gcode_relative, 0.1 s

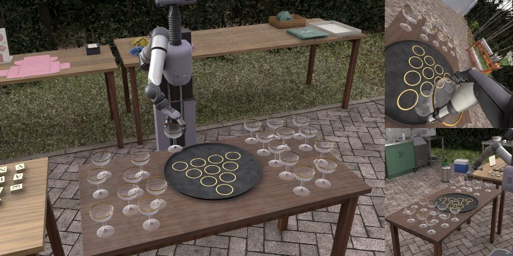R 543 -118 226, -1 0 -100, 59 81 -1, 79, tips 12 -9 104, 19 80 106, 3 84 105, -11 85 102. Base. Camera 2038 -387 1055, -85 20 -48, 24 97 -3

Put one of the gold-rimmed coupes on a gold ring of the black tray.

G91 G1 X10.8 Y13.2 Z-15.9 A0.0 B0.0 C3.0 S64.1
